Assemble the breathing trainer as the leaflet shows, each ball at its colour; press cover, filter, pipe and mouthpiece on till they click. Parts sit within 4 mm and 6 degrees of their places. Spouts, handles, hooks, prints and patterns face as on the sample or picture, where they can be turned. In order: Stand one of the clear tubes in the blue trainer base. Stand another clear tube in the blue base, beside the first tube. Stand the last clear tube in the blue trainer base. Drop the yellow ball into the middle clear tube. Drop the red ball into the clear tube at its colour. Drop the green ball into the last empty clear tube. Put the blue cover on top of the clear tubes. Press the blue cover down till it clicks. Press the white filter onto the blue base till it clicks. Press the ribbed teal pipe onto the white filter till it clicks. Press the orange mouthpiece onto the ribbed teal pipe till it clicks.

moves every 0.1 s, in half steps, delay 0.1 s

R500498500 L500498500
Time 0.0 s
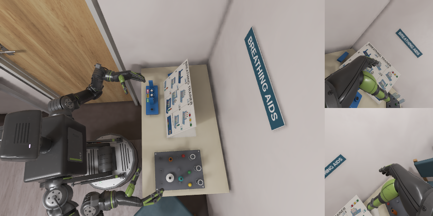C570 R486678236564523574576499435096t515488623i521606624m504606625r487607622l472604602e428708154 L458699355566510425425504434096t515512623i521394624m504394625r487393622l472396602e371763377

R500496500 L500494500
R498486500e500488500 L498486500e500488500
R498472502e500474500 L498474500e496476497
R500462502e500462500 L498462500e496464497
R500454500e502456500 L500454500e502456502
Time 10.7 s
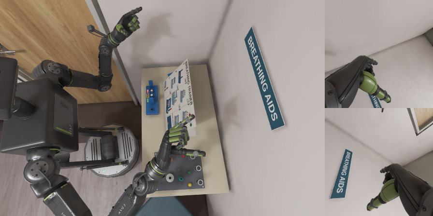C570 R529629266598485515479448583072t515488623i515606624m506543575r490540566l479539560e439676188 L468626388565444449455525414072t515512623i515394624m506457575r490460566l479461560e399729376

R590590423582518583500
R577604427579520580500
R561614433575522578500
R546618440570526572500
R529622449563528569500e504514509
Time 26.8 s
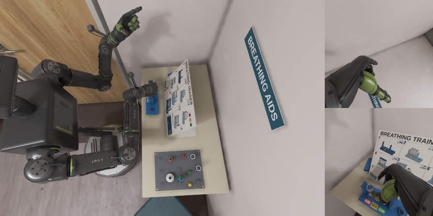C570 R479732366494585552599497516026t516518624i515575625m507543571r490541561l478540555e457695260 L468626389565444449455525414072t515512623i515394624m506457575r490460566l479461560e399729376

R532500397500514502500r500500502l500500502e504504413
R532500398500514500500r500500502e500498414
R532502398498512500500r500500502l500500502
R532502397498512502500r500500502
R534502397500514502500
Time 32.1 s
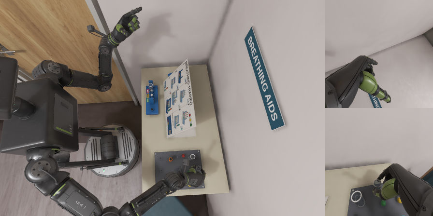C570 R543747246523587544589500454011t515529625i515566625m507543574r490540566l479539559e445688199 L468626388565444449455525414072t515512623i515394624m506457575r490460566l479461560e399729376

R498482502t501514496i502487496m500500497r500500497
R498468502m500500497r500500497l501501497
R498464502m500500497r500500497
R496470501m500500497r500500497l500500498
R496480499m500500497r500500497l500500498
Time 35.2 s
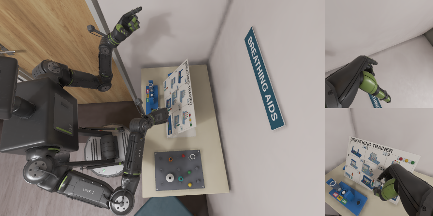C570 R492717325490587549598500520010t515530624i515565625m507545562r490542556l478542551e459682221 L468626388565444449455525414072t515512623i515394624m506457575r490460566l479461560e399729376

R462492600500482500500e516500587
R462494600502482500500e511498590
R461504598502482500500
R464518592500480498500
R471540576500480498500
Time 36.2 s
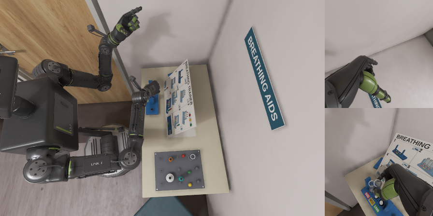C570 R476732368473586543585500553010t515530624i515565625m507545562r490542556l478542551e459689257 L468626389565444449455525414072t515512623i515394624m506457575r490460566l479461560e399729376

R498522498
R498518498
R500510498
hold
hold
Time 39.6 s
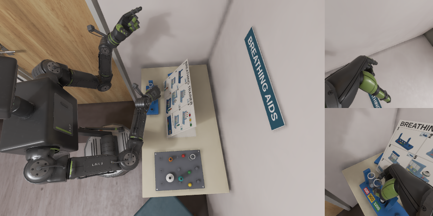C570 R476745367473586544584499554011t516529624i516567626m507545562r490542556l478542551e456696257 L468626389565444449455525414072t515512623i515394624m506457575r490460566l479461560e399729376

R497476497t500490500i500509499m500499503r500499502l500499501e508482500
R497456493t499489500i499509500m500499507r500497503l500500503
R503446478500508500500t499493500i499505500m500498507r500499506l500499503
R511450457500516500500i499501500m499500506r500499504l501497504
R522466427500518500500m499500505r500500503l501498504
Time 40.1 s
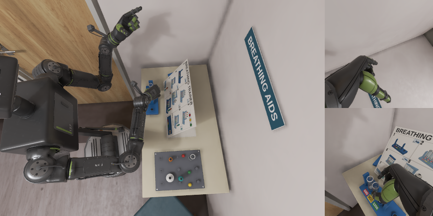C570 R477736364475586545586499550026t515518624i515576625m507543569r490540561l478541554e458692254 L468626389565444449455525414072t515512623i515394624m506457575r490460566l479461560e399729376

R531486404500518500500r500500502l501499503e504494417
R535498395500518500500r500500502e499496412
R535500395500518500500r500500502l500500502e490500412
R532502397500520502500m500501501r500500502e485498417
R534500399500520502500r500500502
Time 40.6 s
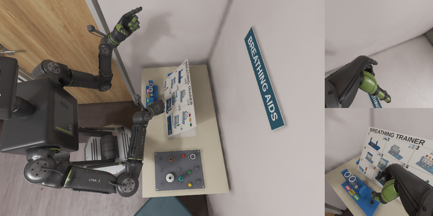C570 R486733338483586549594499534026t515518624i515576625m506543573r490540564l479539559e458692232 L468626388565444449455525414072t515512623i515394624m506457575r490460566l479461560e399729376

R534502399498518500500l500500501
R534500397498518500500
R536500397500516500500e473484427
R536502397500514500500e472478431
R540500400500514500500
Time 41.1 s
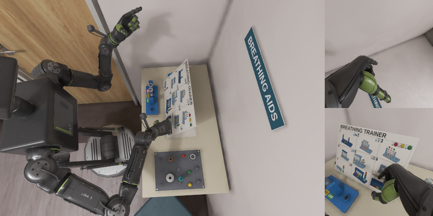C570 R497734309492586550599499517027t515518624i515576625m506544574r490540566l479539560e452689210 L468626388565444449455525414072t515512623i515394624m506457575r490460566l479461560e399729376

R541500403500516502500
R545500403500518500500
R547500406500518500500
R552502409500522500500e479482467
R558500412498524500500
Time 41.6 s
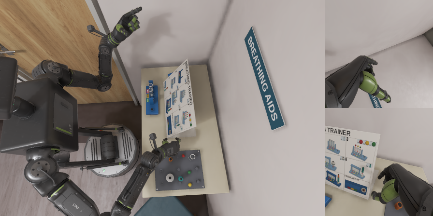C570 R509735282500586551600500501027t515518624i515576625m506544574r490540566l479539560e443685195 L468626388565444449455525414072t515512623i515394624m506457575r490460566l479461560e399729376

R567500424498528500500
R579500435500530500500
R585504449500526502500
R585506459498520500500
R556520477498514500500
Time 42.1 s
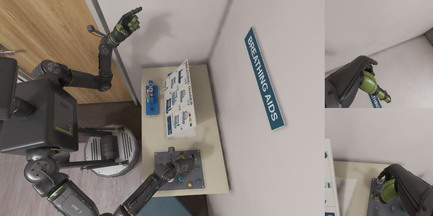C570 R531736263511586549597501476027t515518624i515576625m506544574r490540566l479539560e443683195 L468626388565444449455525414072t515512623i515394624m506457575r490460566l479461560e399729376

R524530491500510500500
R504520499
hold
hold
hold
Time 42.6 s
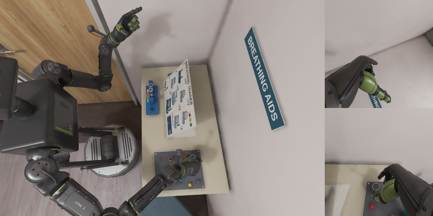C570 R536741261514587548596500471027t515518624i515576625m506544574r490540566l479539560e446686199 L468626388565444449455525414072t515512623i515394624m506457575r490460566l479461560e399729376

hold
hold
R498498502
R497498505
hold
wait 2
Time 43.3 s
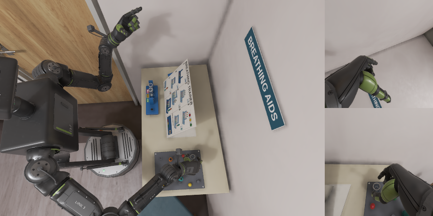C570 R536741261514587548596500471027t515518624i515576625m506544574r490540566l479539560e446686199 L468626388565444449455525414072t515512623i515394624m506457575r490460566l479461560e399729376

R498512502t500502500i500498500e503500505
R499524504t500508499i500492499m500500498r500500499l500500499
R499526504t500502500i500498500m501500500r499500500l501500500
R497524503t500509499i501491499m500500499r500500498l500501498
R498514500t500501500i500498500m500500501r500500501l501500500
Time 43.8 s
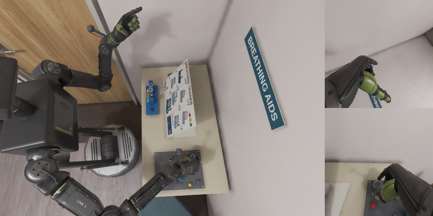C570 R536746262514587548596500471020t515523624i515572625m506544573r490540566l479539559e446687200 L468626388565444449455525414072t515512623i515394624m506457575r490460566l479461560e399729376

Rt501508499i501492499m500500498r500500498l500500499
Rt499495501i499505501m500500501r500500501l500500501
Ri499505501l500500501
Rt499499500i499501500
Rt501508499i501492499m500500499r500500499l500500499
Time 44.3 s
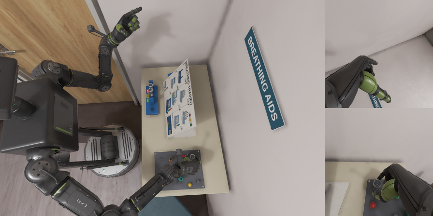C570 R536747262514587548596500471020t515522624i515572625m506544574r490540566l479539559e446688201 L468626388565444449455525414072t515512623i515394624m506457575r490460566l479461560e399729376

Rt500505500i500496500m500500501r500500501l501500500
Rt500503501i500497501m500500501r500500501
Rt500500501i500499500m500500501l500500501
Rt501506498i501493498m500500498r500500498l500500499
Rt501512496i501489496m500500497r500500497l500500497
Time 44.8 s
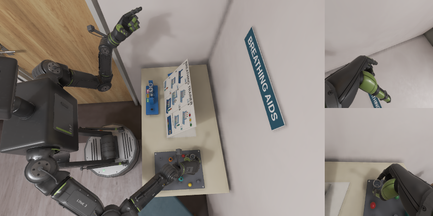C570 R536747262514587548596500471013t515527625i516567625m506543574r490540566l479539560e446688201 L468626388565444449455525414072t515512623i515394624m506457575r490460566l479461560e399729376

Rt501512496i501489496m500500497r500500497
R498494502t501513497i501488497m500500497r500500497l501501497
R496482501m500500497r500500497
R498468502m500500497r500500497l501501498
R498466500m500500497r500500497l500500498
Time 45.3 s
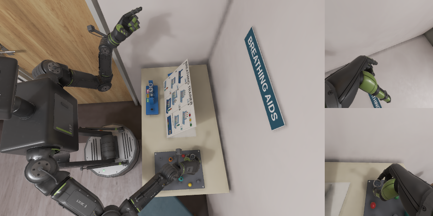C570 R536745262514587548596500471010t515529624i515565625m506544569r490540561l479540555e446688201 L468626388565444449455525414072t515512623i515394624m506457575r490460566l479461560e399729376

R496470499
R498480502m500500497r500501497l500500498
hold
Rm500500497l500501498
hold
Rm500501498r499501499l500501499
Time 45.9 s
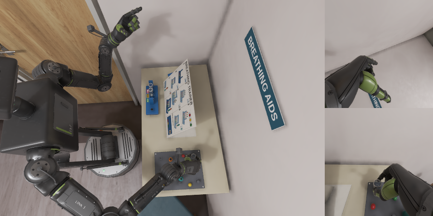C570 R536740262514587548596500471010t515530624i515565625m507544564r490541557l479541552e446686200 L468626388565444449455525414072t515512623i515394624m506457575r490460566l479461560e399729376

hold
R496494501
R494476501r500502499
R487458503500498498500
R458452515500496500500
R427456525500494500500e482480470
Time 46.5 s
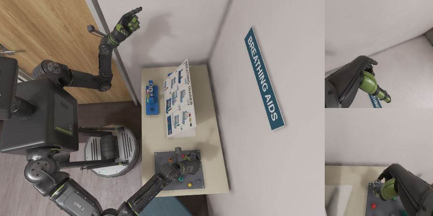C570 R534735262514586548596500472010t515530624i515565625m507545563r490543556l478541551e446684198 L468626388565444449455525414072t515512623i515394624m506457575r490460566l479461560e399729376

R410464538498490500500e480484471
R408474550500488500500e485494483
R416478566500490500500
R428478579500490500500
R438476589500490502500
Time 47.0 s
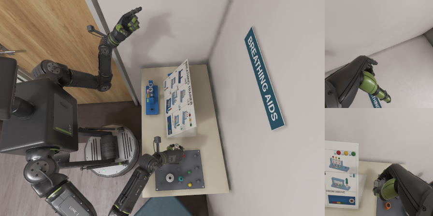C570 R512726276511586549598499479010t515530624i515565625m507545563r490543556l478541551e441681192 L468626388565444449455525414072t515512623i515394624m506457575r490460566l479461560e399729376

R444476590500492502500e535508546
R447474593500494500500e540504554
R449474593500494500500e541504564
R453474594500494500500t500512497e541506574
R455476597500494500500e540506580
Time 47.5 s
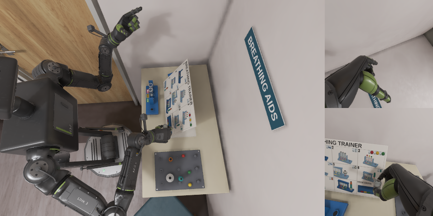C570 R498720302508586550599499486010t515530624i515565625m507545563r490543556l478541551e451684205 L468626388565444449455525414072t515512623i515394624m506457575r490460566l479461560e399729376

R457476597500494500500e537504586
R459474596500494500500e532500589
R461474596500492500500e527496592
R461476596500492500500e521496592
R459482596500492500500e514496595
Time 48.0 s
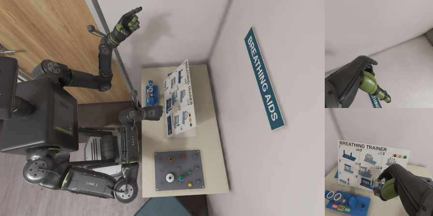C570 R488714329505586550600499492010t514530624i515565625m507545563r490543556l478541551e460684229 L468626389565444449455525414072t515512623i515394624m506457575r490460566l479461560e399729376

R459492596500492498500e507500591
R462514590500492498500e498508584
R467536579502490500500e491520572
R475556558502490500500e488528547
R484570535502492498500
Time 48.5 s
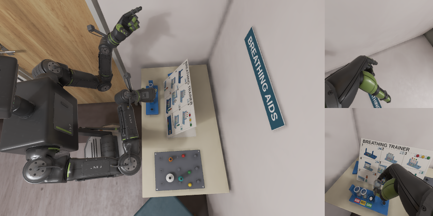C570 R478718354501586550600499500010t514530624i515565625m507545563r490543556l478541551e461685252 L468626389565444449455525414072t515512623i515394624m506457575r490460566l479461560e399729376

R492572519500494500500
R496568507500496500500
R498548502
R497532497
R498520498e498506500
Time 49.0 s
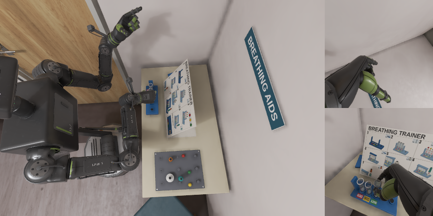C570 R476735358499586550600498505010t514530624i515565625m507545563r490543556l478541551e457695256 L468626389565444449455525414072t515512623i515394624m506457575r490460566l479461560e399729376

R500516498e498504500
R500508498e498502500
R498502498
hold
hold
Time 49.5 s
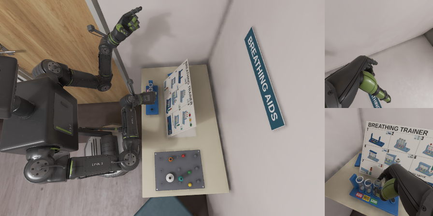C570 R477739358499586550600498505010t514530624i515565625m507545563r490543556l478541551e457696256 L468626389565444449455525414072t515512623i515394624m506457575r490460566l479461560e399729376

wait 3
R497498495t502512497
hold
R499498496
hold
hold
R500504498502500500500
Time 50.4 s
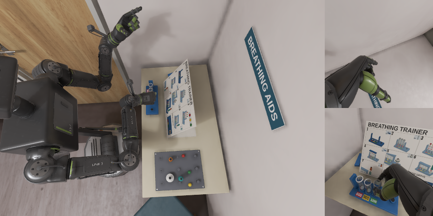C570 R476739358499586550600498505010t514530624i515565625m507545563r490543556l478541551e457696256 L468626389565444449455525414072t515512623i515394624m506457575r490460566l479461560e399729376

R500510500
R500514500502500502500
R500512500
hold
R498502498
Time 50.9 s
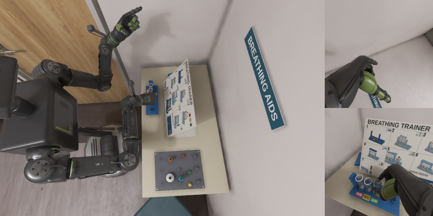C570 R477742358498586551600500505010t515530624i515565625m507545563r490543556l478541551e456698256 L468626389565444449455525414072t515512623i515394624m506457575r490460566l479461560e399729376

hold
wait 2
R497508497t502516495i503484495
R497516495t502518494i503483494
R497518495t502519494i503481494
R497518497
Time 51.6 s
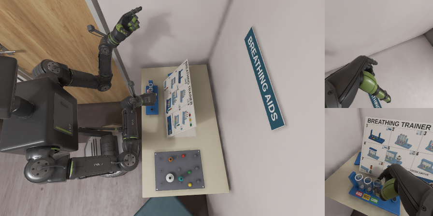C570 R477743358498586551600499505010t515530624i516565625m507545563r490543556l478541551e455699255 L468626389565444449455525414072t515512623i515394624m506457575r490460566l479461560e399729376

R498514498
hold
R498512498
hold
R497512497
hold
Rt500514496i502486496
R498508498t500505499i501495499
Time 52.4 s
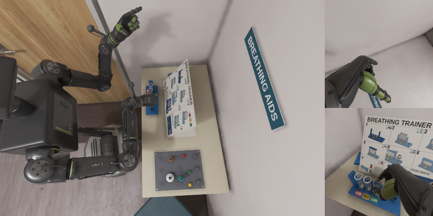C570 R477744358498585552600499505010t516530624i516565625m507545563r490543556l478541551e455700255 L468626389565444449455525414072t515512623i515394624m506457575r490460566l479461560e399729376

R498504498t500499500i500501500
R498500498t500497500i500503500
R498492500t500495500i500505500
R496474499t499492500i499508500m500499505r500498503l500500503e508484502
R497456495t499493500i499505500m500498507l500499503e513474497
R504450480502502498500m500498507r500498507l501498506e514476485
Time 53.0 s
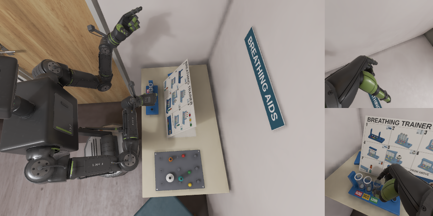C570 R476742358498586551600500505019t516524624i516571625m507544564r490543557l478541552e456698256 L468626389565444449455525414072t515512623i515394624m506457575r490460566l479461560e399729376

R512450462504506499500m500500506r500500504
R524470434504508499500m500501504r500500503l500500503
R535488413504510499500m500501503r500500502l500500502
R539502404504510499500r500500502e497498409
R539504402504508499500r500500502e493492409
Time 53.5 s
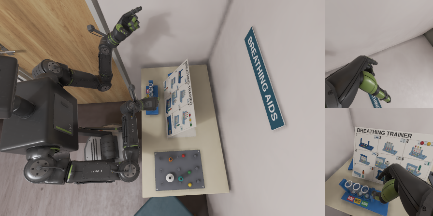C570 R482733345502584554600499499024t515520624i515573625m507543573r490541563l478540558e458695243 L468626389565444449455525414072t515512623i515394624m506457575r490460566l479461560e399729376

R539504402504508499500l501500501e487492409
R537506404504510499500r500499501e480494412
R539506404504510499500r500499501e475492415
R539506404506510499500e472490422
R539506404506510501500e469486424
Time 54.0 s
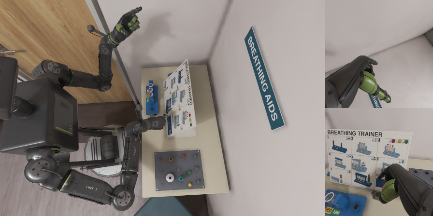C570 R493735318508582557599498490024t515520624i515573625m507543574r490540566l479539559e453693218 L468626388565444449455525414072t515512623i515394624m506457575r490460566l479461560e399729376

R539506404504510499500e466484429
R539504404504510499500
R539504404504510499500
R539506404504510499500
R539504406504510499500
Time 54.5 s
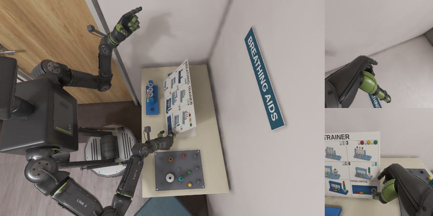C570 R504737292513579559598498480024t515520624i515573625m507543574r490540566l479539560e444689198 L468626388565444449455525414072t515512623i515394624m506457575r490460566l479461560e399729376

R539506406504508499500e470478459
R541504406504510499500e472474461
R539504406504510499500e474478468
R539504406504510499500e475480472
R539506404504510499500
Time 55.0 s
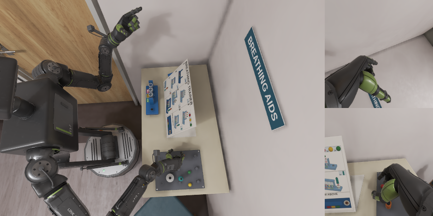C570 R515739265519577561596499472024t515520624i515573625m507543574r490540566l479539560e435683186 L468626388565444449455525414072t515512623i515394624m506457575r490460566l479461560e399729376

R539504404505510497500
R539504406504510499500
R538506408504510499500
R538516410505512497500
R534530417504512499500
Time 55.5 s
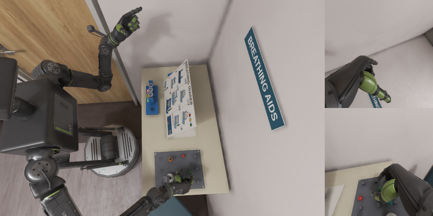C570 R527741238525574563593499463024t515520624i515573625m507543574r490540566l479539560e430679182 L468626388565444449455525414072t515512623i515394624m506457575r490460566l479461560e399729376

R525550440504510499500
R518562463504510499500
R506562483502508500500
R501548496
R498526502500502498500
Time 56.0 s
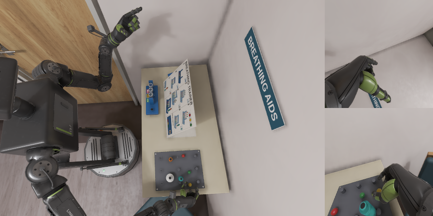C570 R533755224531571563589500455024t515520624i515573625m507543574r490540566l479539560e432685185 L469626388565444449455525414072t515512623i515394624m506457575r490460566l479461560e399729376

hold
hold
R498498502
hold
hold
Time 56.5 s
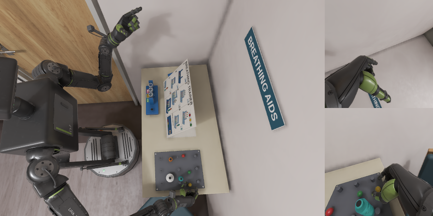C570 R533759224532571563589500454024t515520624i515573625m507543574r490540566l479539560e432689186 L468626388565444449455525414072t515512623i515394624m506457575r490460566l479461560e399729376

R498496502
hold
R496502501t500504500i500496500
R491516502
R491524502t500501500i500499500
R495522503t500504500i501496500
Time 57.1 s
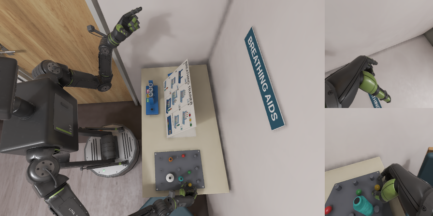C570 R532762224532571563589500454019t515523624i515570625m507543574r490540566l479539560e431690187 L468626388565444449455525414072t515512623i515394624m506457575r490460566l479461560e399729376

R497516503t500502500i500499500
Rt500506499i500494499m500500499r500500499l500500499
R498498502t499499500i499501500m499500500r500501500l500499500
Rt500505499i501495499m500500499r500500499l500500499
Rt500498501i500502501m500500501r500500501l500500501
Rt500498501
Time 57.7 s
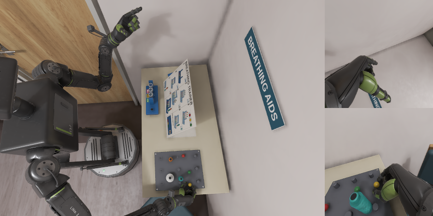C570 R532765224532571563589500455012t515527623i516566625m506543573r490540565l479539559e431693188 L468626388565444449455525414072t515512623i515394624m506457575r490460566l479461560e399729376

hold
R499496504
Rt499499500
R499496504
hold
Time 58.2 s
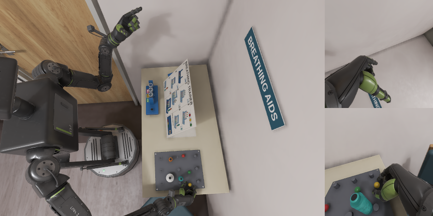C570 R532764224532571563589500454017t515524624i515569626m506543574r490540566l479539560e432693188 L468626388565444449455525414072t515512623i515394624m506457575r490460566l479461560e399729376

hold
Rt500505500i500494500
hold
Rt500505500i500494500
Rt500505500i500494500
Rt500504500i500494500
Rt500501499i500497499
